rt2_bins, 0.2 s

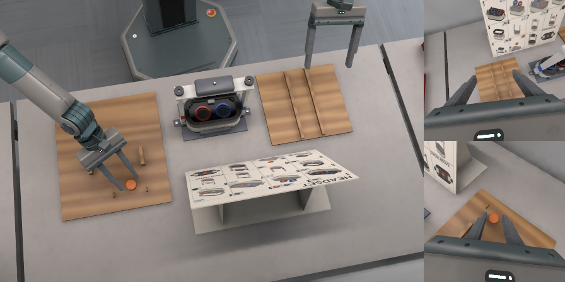R 748 -384 48, 55 20 -81, 35 -94 0, 45. L 666 256 222, 55 -18 -82, -30 -95 0, 105. Camera 1052 -258 1218, -27 12 -95, 35 94 2

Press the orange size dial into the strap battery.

0 130 129 121 128 128 128 165 128 128 128 128 128 128 46
